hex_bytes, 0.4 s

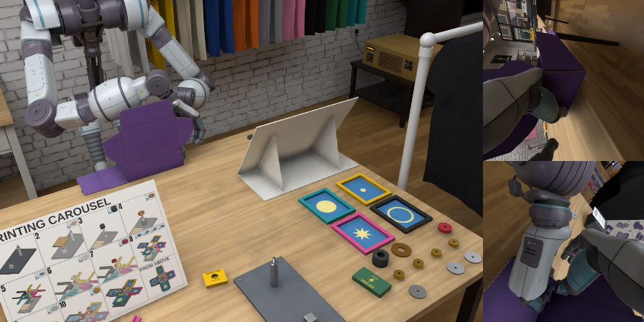R -250 822 1518, -7 94 -34, 87 22 44, 59, tips 22 19 154, 30 98 154, 6 98 155. L -275 880 1503, 43 66 -61, 84 -4 55, 6, tips 20 -53 152, 29 -78 153, 6 -79 155. Base. Camera 907, -2 52 85, 100 4 0

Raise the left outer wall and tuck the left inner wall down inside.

7AE7515947D17F57CFB537A28567FA8027468018017458008007FF7F9800800800E867FD8298057FE7DE80A7FF7D5802800800800
